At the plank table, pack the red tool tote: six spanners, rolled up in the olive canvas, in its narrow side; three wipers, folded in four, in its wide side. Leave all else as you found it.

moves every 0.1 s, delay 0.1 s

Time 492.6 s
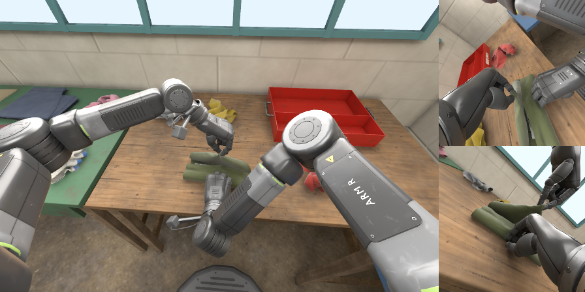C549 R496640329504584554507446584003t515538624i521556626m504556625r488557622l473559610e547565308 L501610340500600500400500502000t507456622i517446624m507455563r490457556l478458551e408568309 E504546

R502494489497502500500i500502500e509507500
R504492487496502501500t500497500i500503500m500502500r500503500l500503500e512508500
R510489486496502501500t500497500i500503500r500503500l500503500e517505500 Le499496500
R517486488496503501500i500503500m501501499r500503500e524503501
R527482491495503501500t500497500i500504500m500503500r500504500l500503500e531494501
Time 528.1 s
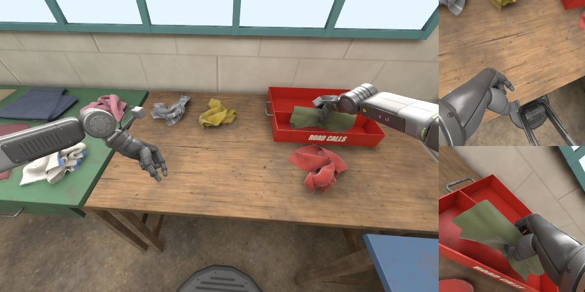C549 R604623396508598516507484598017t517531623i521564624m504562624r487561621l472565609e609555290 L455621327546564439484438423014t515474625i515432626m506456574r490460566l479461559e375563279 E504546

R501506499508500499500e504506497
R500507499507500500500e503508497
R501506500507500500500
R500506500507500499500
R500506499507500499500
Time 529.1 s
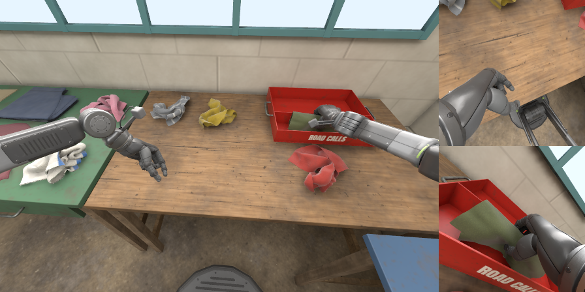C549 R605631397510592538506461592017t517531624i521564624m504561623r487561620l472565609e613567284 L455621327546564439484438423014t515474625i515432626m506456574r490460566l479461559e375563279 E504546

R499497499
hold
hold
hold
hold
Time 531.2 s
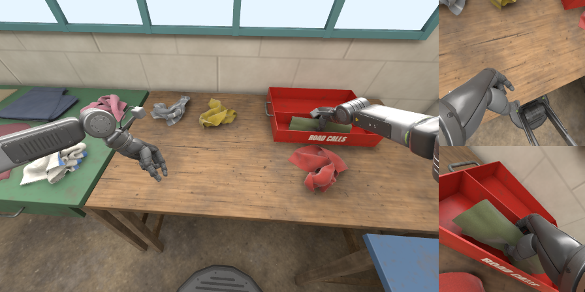C549 R606635394506600508507491599016t516532623i521564624m504562623r487561620l472564609e605559293 L455621327546564439484438423014t515474625i515432626m506456574r490460566l479461559e375563280 E504546

R499503496491500502500
R497502496493499502500e493514503
R499501496495500501500e497518499
Re499515498
R502500498
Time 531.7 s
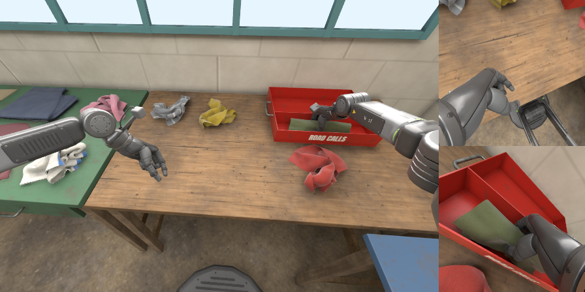C549 R605636392503600496506504600017t516532623i521564624m504563624r487562620l472563609e601564295 L455621327546564439484438423014t515474625i515432626m506456574r490460566l479461559e375563280 E504546

R502500498
hold
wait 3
R501499499502501499500
R501499499503501499500
R501498498504500500500
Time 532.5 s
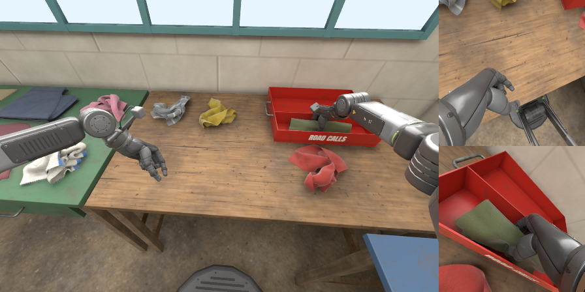C549 R605636392504600496507504600017t516532623i521564624m504563624r487562621l472563609e602566294 L455621327546564439484438423014t515474625i515432626m506456574r490460566l479461559e375563280 E504546

R501498499504500501500t501518494
R501498499503500500500t501516495i500491498m500498500
R501499500502500500500t501515495i500492498r500500501
R500499500502500500500t500511497i500495499m500500501r500501501l500501500
Rt500501500i500500501m500503501r500505501l500505500
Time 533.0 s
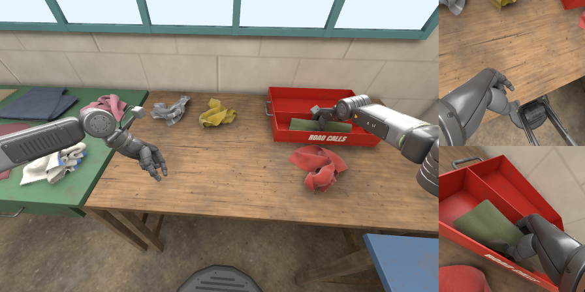C549 R605636392504600501507498600017t516531623i521564624m504563624r487562621l473563609e605565292 L455620327546564439484438423014t515474625i515432626m506456574r490460566l479461559e375563280 E504546

R500498500501500500500t499494501i500505501m500506501r500507500l500508500
R500498500501500500500i500503501m500505501r500505500l500506500
R500498500502500500500t499492500i500506500m500507501r500506500l500506500
Rt500496500i500503500m500502500r500502500l500502500
R500499499t500492500i500507500m500505500r500505500l500505500
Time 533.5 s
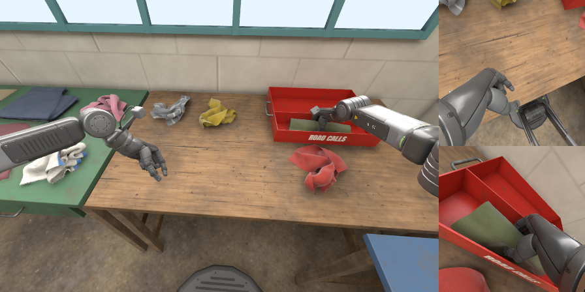C549 R605636393504600504507496600030t515524624i521569626m504569625r487569622l473572609e605565292 L455621327546564439484438423014t515474625i515432626m506456574r490460566l479461559e375563279 E504546

Rt500494500
hold
Rm500503500r500503500l500503500
Rr500503500
R500498500t500501500l500502500
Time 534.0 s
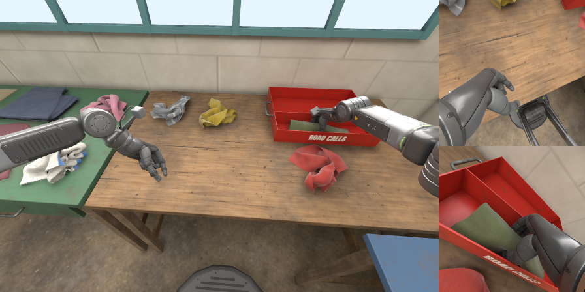C549 R605636393504600504507496600045t515516624i521576626m504575625r487575622l473577609e605565292 L455620327546564439484438423014t515474625i515432626m506456574r490460566l479461559e375563280 E504546

hold
Rt500502500
R500499499
Rt500503500
hold
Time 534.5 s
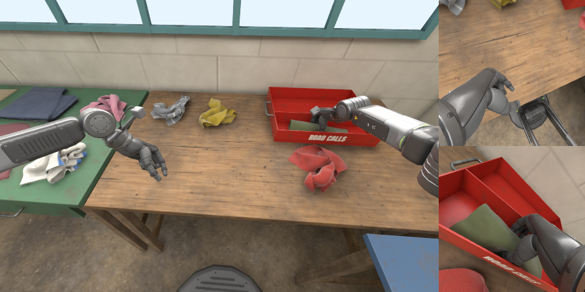C549 R605636393504600504507496600046t515515625i521576626m504576625r487577622l473579609e605565292 L455620327546564439484438423014t515474625i515432626m506456574r490460566l479461559e375563280 E504546

Rt500503500
hold
hold
Rt500503499
hold
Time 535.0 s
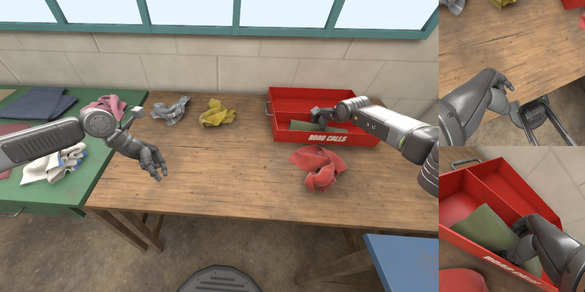C549 R605636393504600504507496600045t515517625i521577626m504576625r487577622l473579609e605566292 L455621327546564439484438423014t515474625i515432626m506456574r490460566l479461559e375563280 E504546

R500497499i500499499
R500495499501500500500
R500492498
R500491498501500500500i500501500
R500490499502500500500
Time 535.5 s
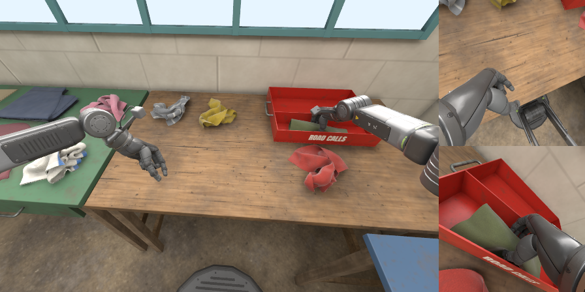C549 R605634393504600505507495600043t515518624i521576625m504576625r487577622l473579609e606565291 L455621327546564439484438423014t515474625i515432626m506456574r490460566l479461559e375563280 E504546

R500491499
R500490499501500500500t500501501
R500490499501500500500t500499501i500501501m500502500r500502500l500502500
R500488498t500498501
R500487498t500496500i500503500m500503500r500503500l500503500
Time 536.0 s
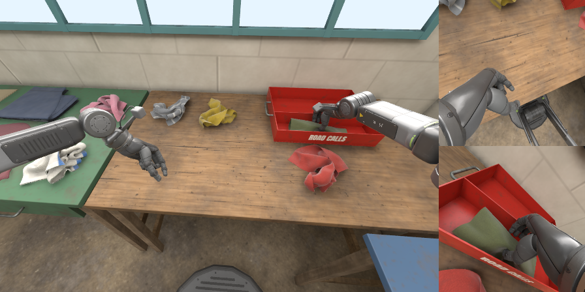C549 R605630393504600507507493599044t515518625i521577625m504577625r487577622l473579609e608562290 L455620327546564439484438423014t515474625i515432626m506456574r490460566l479461559e375563280 E504546

R500486499500500501500
R500485499m500502500r500502500l500502500
R500483499500500502500t500498500i500502500m500502500r500502500l500502500
R500480499t500498500i500502500m500502500r500502500l500502500
R500478499t500498500
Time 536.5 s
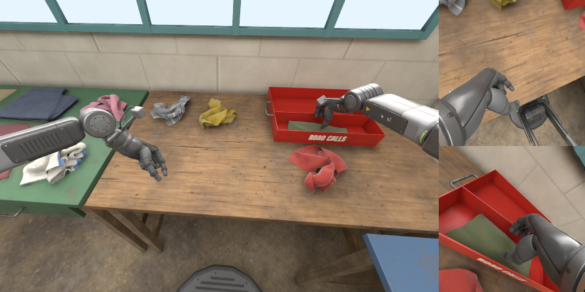C549 R605623393503600507507492599051t515514625i521580625m504580625r487581622l473583609e610559289 L455621327546564439484438423014t515474625i515432626m506456574r490460566l479461559e375563280 E504546

R500479499500500501500t500498500m500501500r500502500l500501500
R500482499i500501500r500501500
R500487499
R500493499
hold
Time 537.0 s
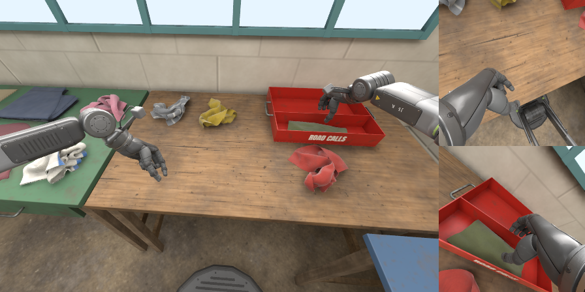C549 R605614393501600507507493599056t515512625i521582625m504582625r487583622l473585609e611555288 L455620327546564439484438423014t515474625i515432626m506456574r490460566l479461559e375563280 E504546

hold
R496499500500501500500t500501500i500499500
R492499502500502500500t500502500i500498500m500498500r500498500l500498500
R484499505500504501500t500506500i500497500
R478500507499507501500t500502500
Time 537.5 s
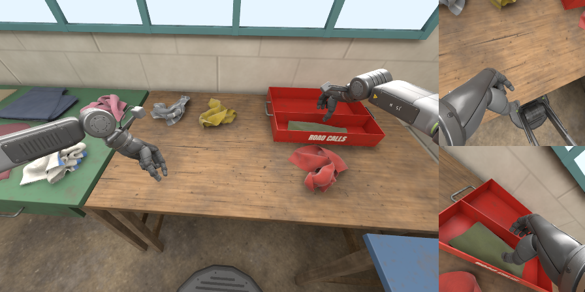C549 R603614394501600507509493599053t515513625i521581625m504581625r487582622l473583609e610555289 L455620327546564439484438423014t515474625i515432626m506456574r490460566l479461559e375563280 E504546

R471501509498509500500t500502500r500496500l500497500
R468501511498509500500t501508499i500495500m500496500r500494500l500494500
R466500512498510501500t500504500m500495500r500496500l500496500
R466500511498511501500t500505499m500498499r500495500l500495500
R466500511499510500500t499500500m500498500r500498500l500498500
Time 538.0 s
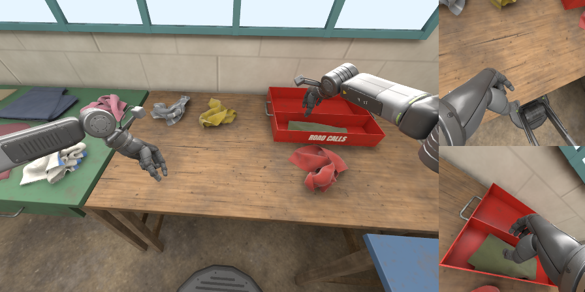C549 R587614399500600504525496597041t515520624i521575625m504576625r487576622l473578609e600554297 L455621327546564439484438423014t515474625i515432626m506456574r490460566l479461559e375563280 E504546

R467501511499510500500t500503500i500495500m500495500r500495500l500495500
R471501509498509500500m500496500
R475501507498507501500t500503500i500496500m500495500r500497500l500497500
R482500505499505501500t500505500m500499500
R489499503500504500500t500501500i500499500m500498500r500499500
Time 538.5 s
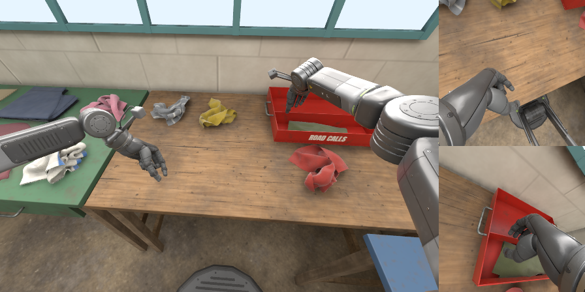C549 R572615405500600501540500592032t515523624i521570625m504571625r487571622l473572609e583555305 L455621327546564439484438423014t515474625i515432626m506456574r490460566l479461559e375563279 E504546

R496499501t500505499i500496500
Rt500499500i500499500
R501499499
Ri500502500
hold
B502500496
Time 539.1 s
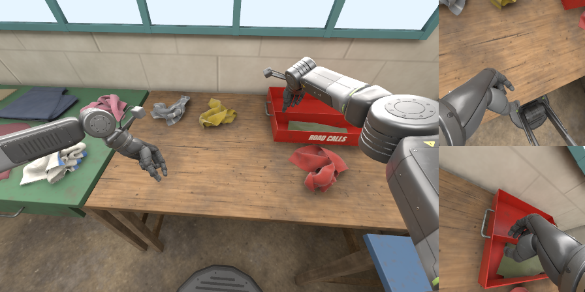C549 R570615406500600501543499590030t515525624i521569625m504570625r487570622l473572609e578555307 L455621327546564439484438423014t515474625i515432626m506456574r490460566l479461559e375563279 E504546

B510498485
B521495470
B531493455
B538491442
B543489435
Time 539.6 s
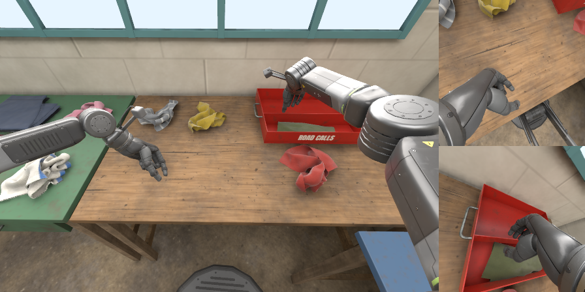C549 R570615407500600501543499590030t515524624i521569625m504570625r487570622l473572609e579556308 L456620328547565439484439423014t515474625i515432626m506456574r490460566l479461559e376563281 E504546

B546488431
B545488432
B542489436
B537490444
B529493456
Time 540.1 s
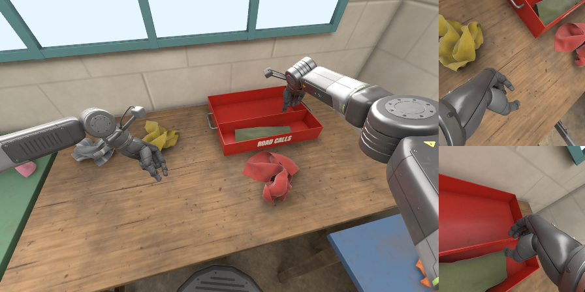C549 R570616405500600501543500590030t515524624i521569625m504570625r487570622l473572609e579555306 L455621326546564439484438423014t515474625i515432626m506456574r490460566l479461559e376563279 E504546

B519495470
B509498486
hold
hold
hold
